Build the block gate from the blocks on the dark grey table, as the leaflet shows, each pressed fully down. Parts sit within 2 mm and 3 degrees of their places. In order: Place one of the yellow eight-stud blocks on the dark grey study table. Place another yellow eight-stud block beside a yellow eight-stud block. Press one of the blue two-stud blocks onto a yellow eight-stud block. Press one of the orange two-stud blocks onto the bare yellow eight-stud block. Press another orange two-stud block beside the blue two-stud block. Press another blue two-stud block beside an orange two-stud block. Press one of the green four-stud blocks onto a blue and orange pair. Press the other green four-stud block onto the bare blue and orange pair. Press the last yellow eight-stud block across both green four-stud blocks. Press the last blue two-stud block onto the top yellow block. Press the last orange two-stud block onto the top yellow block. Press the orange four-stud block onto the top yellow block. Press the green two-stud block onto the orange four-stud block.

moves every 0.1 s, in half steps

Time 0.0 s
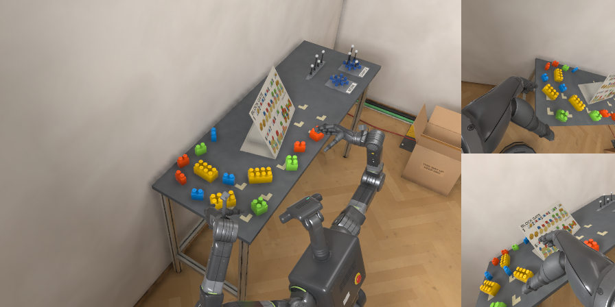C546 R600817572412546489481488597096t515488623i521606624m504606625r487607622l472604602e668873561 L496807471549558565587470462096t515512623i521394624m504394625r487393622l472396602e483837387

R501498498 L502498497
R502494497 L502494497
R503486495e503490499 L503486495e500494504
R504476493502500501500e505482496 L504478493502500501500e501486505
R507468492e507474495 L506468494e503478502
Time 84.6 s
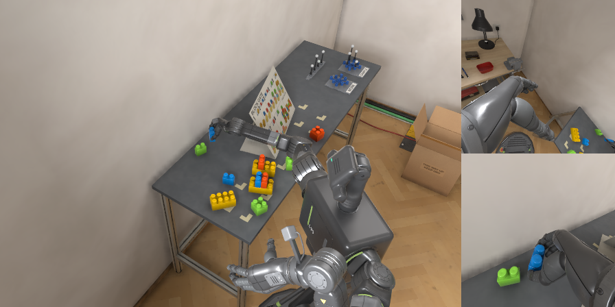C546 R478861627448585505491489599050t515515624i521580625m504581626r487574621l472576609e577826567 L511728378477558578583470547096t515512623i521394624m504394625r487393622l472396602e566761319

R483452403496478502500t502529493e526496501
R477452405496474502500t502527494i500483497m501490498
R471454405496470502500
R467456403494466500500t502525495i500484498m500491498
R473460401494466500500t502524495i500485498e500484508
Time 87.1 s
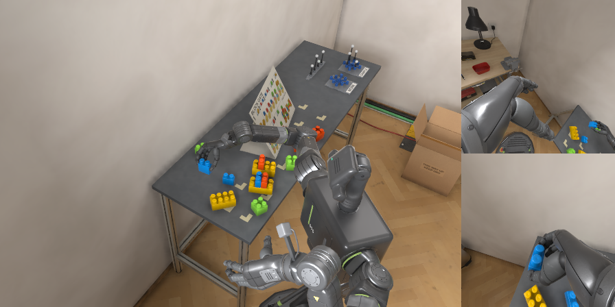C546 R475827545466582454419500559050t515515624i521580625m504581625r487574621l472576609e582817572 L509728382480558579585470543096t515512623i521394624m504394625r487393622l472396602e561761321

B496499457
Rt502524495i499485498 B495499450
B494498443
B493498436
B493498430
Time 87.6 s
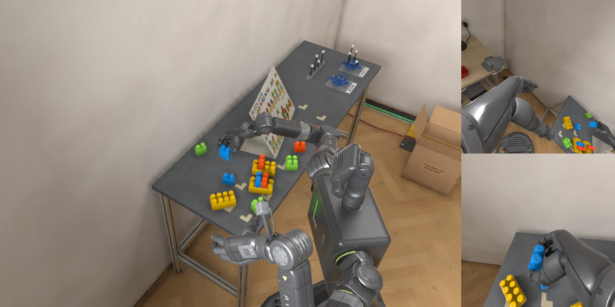C546 R499827566458582461432500573050t515515624i521580625m504581625r487574621l472576609e610817573 L501728400496558581592470526096t515512623i521394624m504394625r487393622l472396602e541761330

B493498426
B492498422
B491498419
B491498416
B492498415
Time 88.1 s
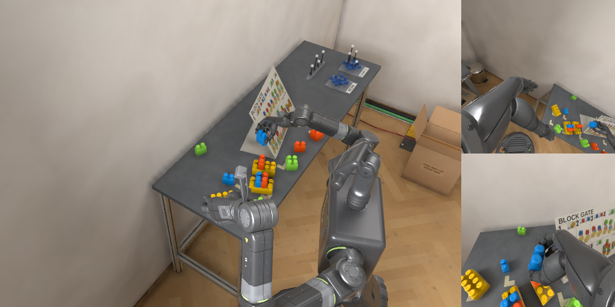C546 R542827589449582474455500589050t515515624i521580625m504581625r487574621l472576609e650817563 L496728429519558579595470499096t515512623i521394624m504394625r487393622l472396602e515761350

B491498415
B491498416
B491498417
B492498420
B492498423
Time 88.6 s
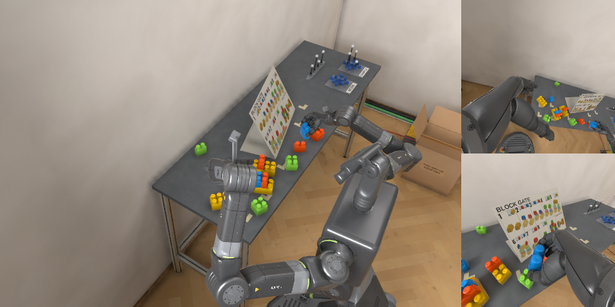C546 R592827599443582491485500599050t515515624i521580625m504581625r487574621l472576609e687817541 L501728459542558570591470470096t515512623i521394624m504394625r487393622l472396602e494761379

B493498427
B494498433
B494498439
B494498446
B495499453
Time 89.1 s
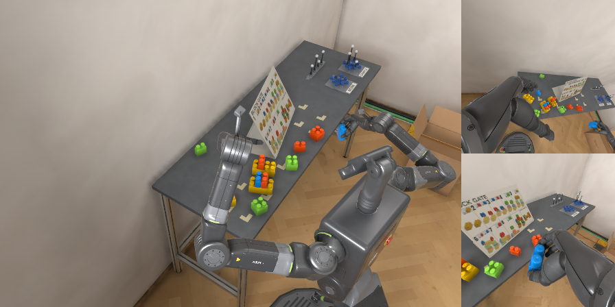C546 R632827595443582505509500600050t515515624i521580625m504581625r487574621l472576609e711817517 L510728482558558558581470449096t515512623i521394624m504394625r487393622l472396602e485761405

B496499460
B497499469
B498499477
B499500486
Rt501524495
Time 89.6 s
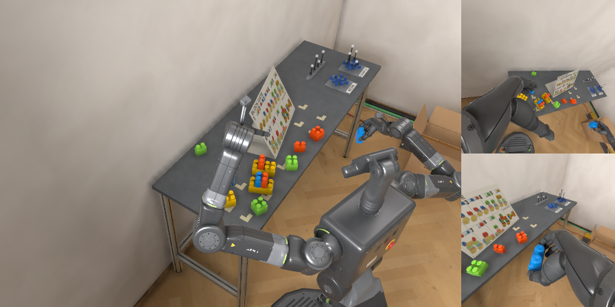C546 R650827590444582511519500598050t515515624i521580625m504581625r487574621l472576609e719817504 L516728491563558551575470441096t515512623i521394624m504394625r487393622l472396602e483761418

hold
hold
hold
hold
hold
Re490518503
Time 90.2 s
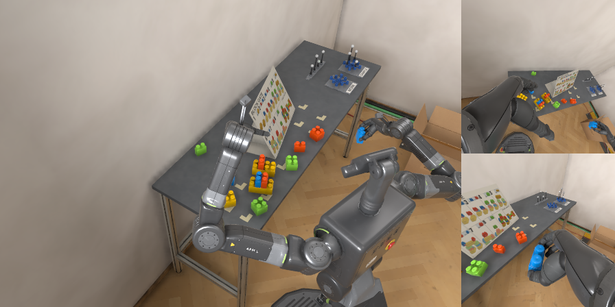C546 R650827590444582511519500598050t514515624i521580625m504581625r487574621l472576609e719817504 L516728491563558551575470441096t515512623i521394624m504394625r487393622l472396602e483761418

Re482536504
Re474544505
Re474542505
Re472540507
R484506496e478532509
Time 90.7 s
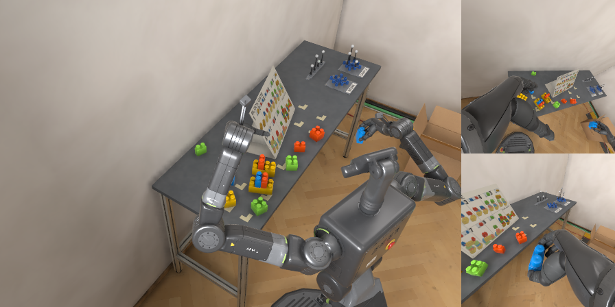C546 R650827590444582511519500598050t514515624i521580625m504581625r487574621l472576609e713827506 L516728491563558551575470441096t515512623i521394624m504394625r487393622l472396602e483761418

R462516492501500498500
R437530487503502497500
R416538479506502496500
R402544472504502495500
R399544468504502495500
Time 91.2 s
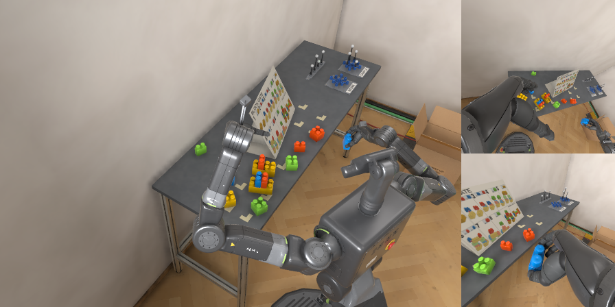C546 R633836587446583514520497598050t514515624i521580625m504581625r487574621l472576609e710829511 L516728491563558551575470441096t515512623i521394624m504394625r487393622l472396602e483761418

R399540473
R396536476503500497500e445522556
R392530481503500497500e421538558
R389522484503500497500e401548555
R388512490
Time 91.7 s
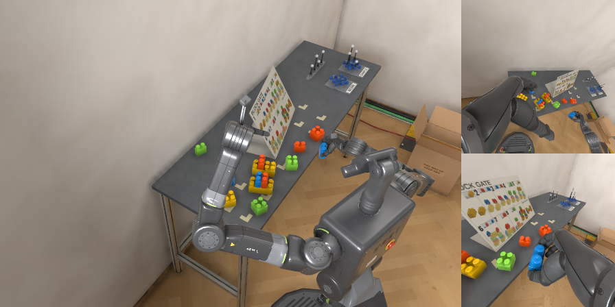C546 R605844582449584517522493597050t514515624i521580625m504581625r487574621l472576609e694836526 L516728491563558551575470441096t515512623i521394624m504394625r487393622l472396602e483761418

R387504494501500498500
R386500498503500497500
R387496500503500497500
R386496502
R388498503503500499500
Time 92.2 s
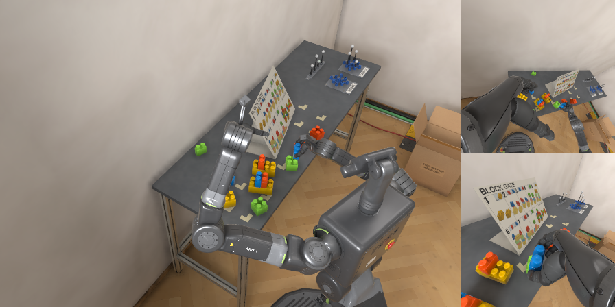C546 R575845583451585519522491597050t514515624i521580625m504581625r487574621l472576609e661845535 L516728491563558551575470441096t515512623i521394624m504394625r487393622l472396602e483761418

R389504505e391498511
R391510506503502499500e395492506
R405522507
R423536505
R454552504
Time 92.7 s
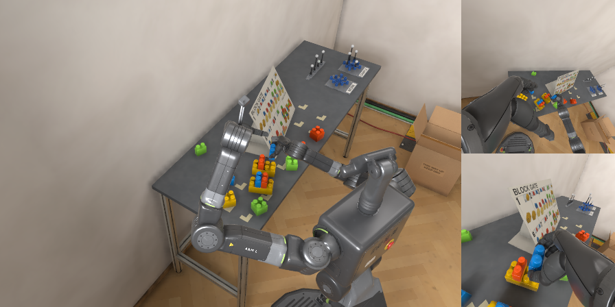C546 R548850586453586520522489597050t514515624i521580625m504581625r487574621l472576609e636844536 L515728491564558551575470441096t515512623i521394624m504394625r487393622l472396602e483761418

R485562501
R503560499500500500500
R506544500
R506524500
R504508500
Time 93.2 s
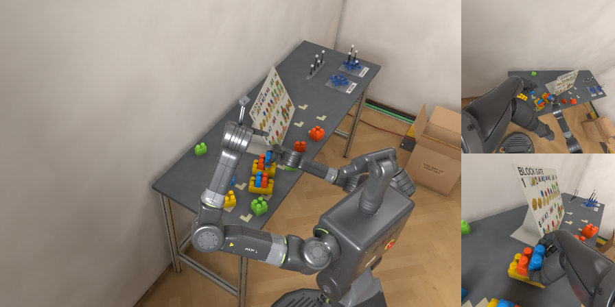C546 R546862586453586520522489597050t514515624i521580625m504581625r487574621l472576609e636848533 L516728491564558551575470441096t515512623i521394624m504394625r487393622l472396602e483761418

hold
hold
hold
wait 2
R504498501
R506498500
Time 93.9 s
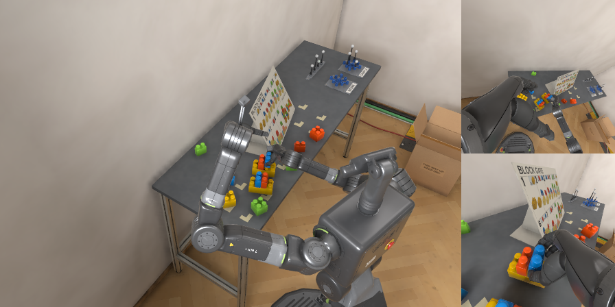C546 R546863586453586520522489597050t514515624i521580625m504581625r487574621l472576609e636848532 L515728491564558551575470441096t515512623i521394624m504394625r487393622l472396602e483761418

R506498500
hold
hold
hold
R498500499
R496502500501502498500e492496504
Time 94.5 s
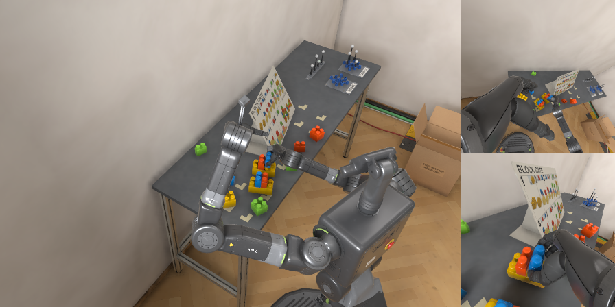C546 R546863586453586520522489597050t514515624i521580625m504581625r487574621l472576609e637848532 L515728491564558551575470441096t515512623i521394624m504394625r487393622l472396602e483761418

R496504500e494496504
R500506500
R503510499
R503512499
R501514498
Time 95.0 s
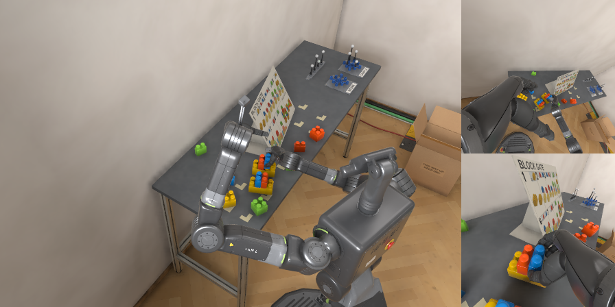C546 R545866587454586521523489597050t514515624i521580625m504581625r487574621l472576609e636848532 L515728491564558551575470441096t515512623i521394624m504394625r487393622l472396602e483761418

R501512498
R501508498
R503504499
R503504499
R504506500
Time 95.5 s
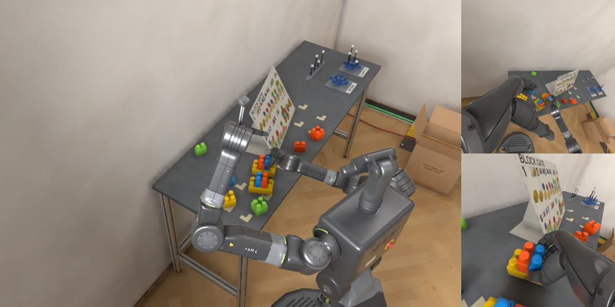C546 R545869586454586521523489597050t514515624i521580625m504581625r487574621l472576609e636849532 L515728491564558551575470441096t515512623i521394624m504394625r487393622l472396602e483761418

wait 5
R502500501t500512498i500492499m500496499
R502498501t501500500i500499500m500499500
Rt500499500i500501500m500501500r500501500l500501500
Rt500499500i500502500m500502500r500502500l500502500
Rt500499500i500502500m500503500r500503500l500503500
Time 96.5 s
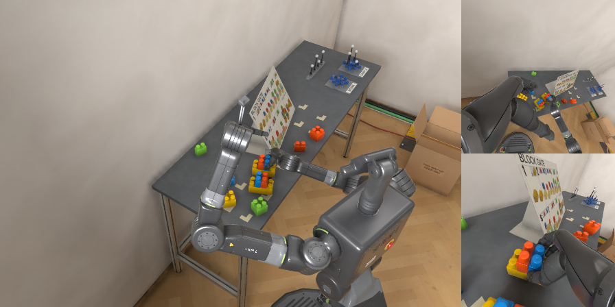C546 R545869586454586521523489597055t515513624i521582625m504582625r487575621l472578609e636849531 L515728491564558551575470441096t515512623i521394624m504394625r487393622l472396602e483761418

Rt500498500i500503500m500503500r500504500l500504500
Rt500490500i500508500m500508500r500513500l500512500
Rt500487500i500513500m500512500r500518500l500516498
Ri500509500m500509500r500515500
hold
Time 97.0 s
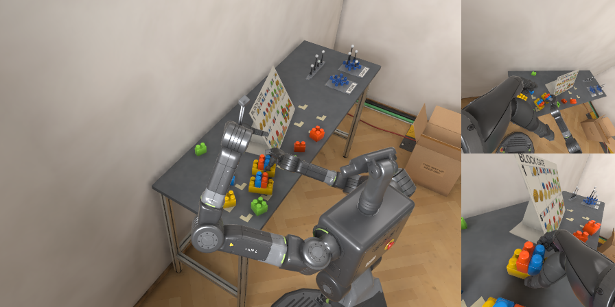C546 R545869586454586521523489597079t515500624i521595625m504594625r487594622l472595607e636849531 L515728491564558551575470441096t515512623i521394624m504394625r487393622l472396602e483761418

R503494499l500502499
R503472499
R503442499
R502422488499496502500e495482519
R503418475499492502500e497482520
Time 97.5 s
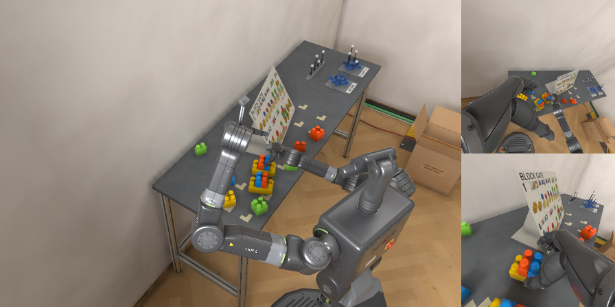C546 R545857585453586520522489597081t515499624i521595625m504595625r487595622l473594608e635847534 L515728491564558551575470441096t515512623i521394624m504394625r487393622l472396602e483761418

R503420458499486502500e500486517
R501426441497480503500e500490511
R495436428497474503500
R490448419497470503500
R481466414494468504500
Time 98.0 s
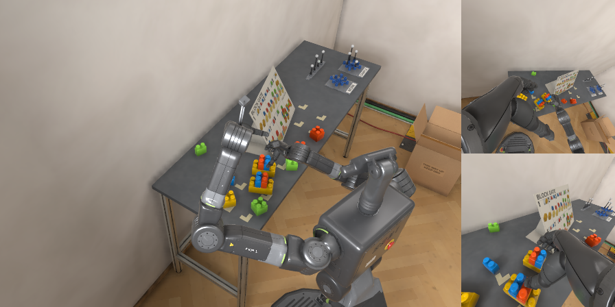C546 R543840567448585508501491600081t515499624i521595625m504595625r487595622l473594608e635844536 L515728491564558551575470441096t515512623i521394624m504394625r487393622l472396602e483761418

R475480414494468504500
R475496412494466504500
R479510413495464502500e504512489
R482526416493464502500e514514486
R487542420492466504500e522520481
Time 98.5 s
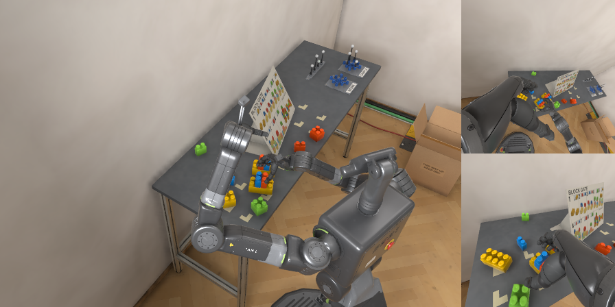C546 R535843544447584487470496595081t515499624i521595625m504595625r487595622l473594608e634847533 L515728491564558551575470441096t515512623i521394624m504394625r487393622l472396602e483761418

R491560428492468504500e532524478
R493572440495472502500
R496574454496476500500
R499568470496482500500
R500556483497490501500
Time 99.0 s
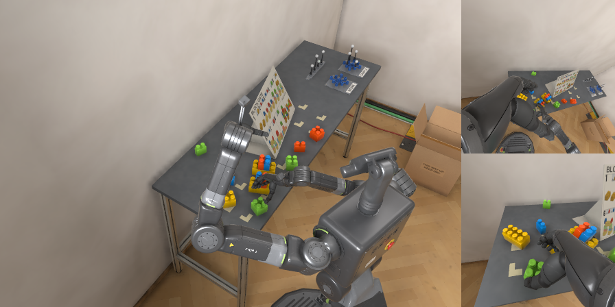C546 R533860531450582472451500587081t515499624i521595625m504595625r487595622l473594608e642853527 L515728491564558551575470441096t515512623i521394624m504394625r487393622l472396602e483761418

R500538494
R503518499
hold
hold
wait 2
R502524501t500506500i500496500m500496500r500496500l500495502
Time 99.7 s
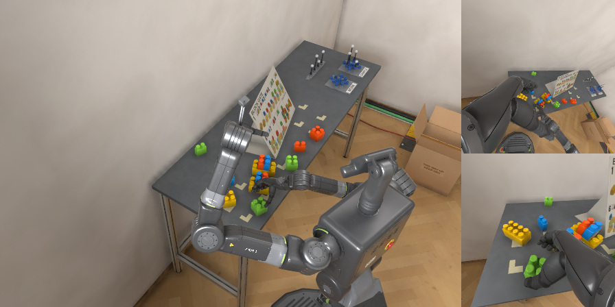C546 R533865530450582472450500587081t515499624i521595625m504595625r487595622l473594608e644854525 L515728491564558551575470441096t515512623i521394624m504394625r487393622l472396602e483761418

R501550503500498500500t500511500i500490500m500490500r500490500l500489502
R502562501t500513500i500488500m500488500r500488500l500488501
R502554501t500512500i500489500m500488500r500488500l500491500e514506490
R503536499t500504500i500499500m500499500r500495500l499500499
R502516501t501518498i500491499m500496499r500496500l499500500
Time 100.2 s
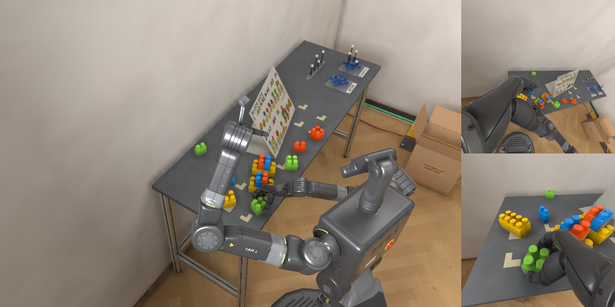C546 R533878530451582471449500586054t515513624i521582626m504581625r487581622l473580609e647856522 L515728491564558551575470441096t515512623i521394624m504394625r487393622l472396602e483761418

R502506501t502535492i500483497m501492498r500496499l500499500
Rt504545485i499475495m501487497r500493499
Rt503543485
Rt503543485i499474495m500486498l500497500
Rt502539487i500475495
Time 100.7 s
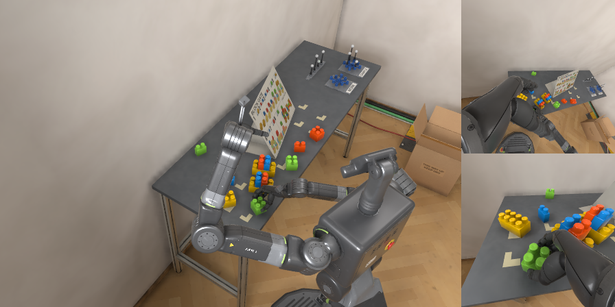C546 R533879530450582471449499586049t516517624i521581625m504581625r487580621l473578609e647856522 L515728491564558551575470441096t515512623i521394624m504394625r487393622l472396602e483761418

Rt501533490i500479497m500488498r501494500
R503498499t500526493i500484498m500491498r501496500
R503484499t499518497i500488499m500494499r500497500
R504464501498502499500t498514498i500491499m500495499
R507434509500508500500t498512498i500492499
R516414515499514502500m500496499
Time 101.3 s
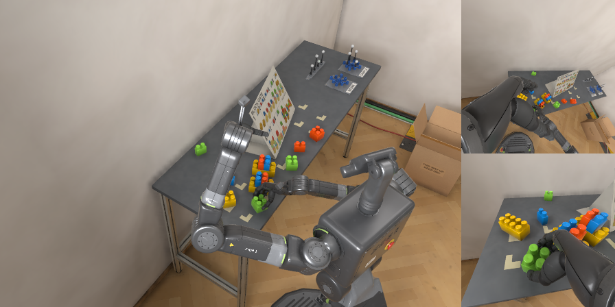C546 R534872531450582472451500587051t515515624i521580625m504580625r487580622l473577609e646855523 L515728491564558551575470441096t515512623i521394624m504394625r487393622l472396602e483761418

R524404522500520500500t500519497i500490499m501495499
R526404527500526500500t501528494i500486498m501493499r501496499e476486519
R520406531502532501500t502533492i500483498m500491499r501495499e461484518
R513412539502534501500t502533491i499482497m500491498e449484515
R501434554500536500500m500490498l500499500e446482514
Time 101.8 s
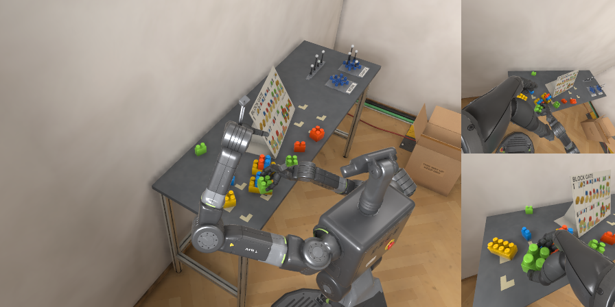C546 R539848539444582486474499597050t515516624i521580625m504580625r488580621l473577609e639852527 L515728491564558551575470441096t515512623i521394624m504394625r487393622l472396602e483761418

R494454573500536500500t502531492
R491478580500536500500t501529493i500483498m500491498
R493500576500536500500t501526494i500485498m500492498r500496500
R497526554502530501500t500524495i500486498
R501542532502524501500t500521496i500488499m501493499r500497500
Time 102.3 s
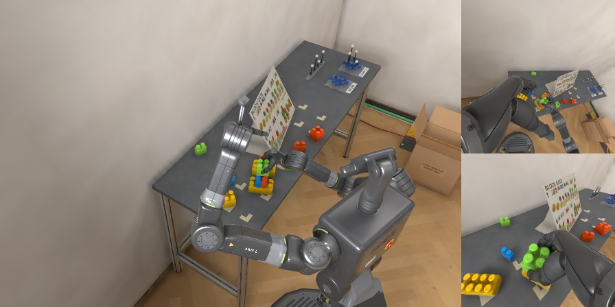C546 R537845558443582504505499600050t516516624i521581625m503580625r487580622l473576609e630849528 L515728491564558551575470441096t515512623i521394624m504394625r487393622l472396602e483761418

R501544513502514501500t500520496m501494499
R503534503t500519497i500489499
R503520499t500520497i500488499
Rt500524495i500486498m500492499
Rt500527494i500485498r501496499
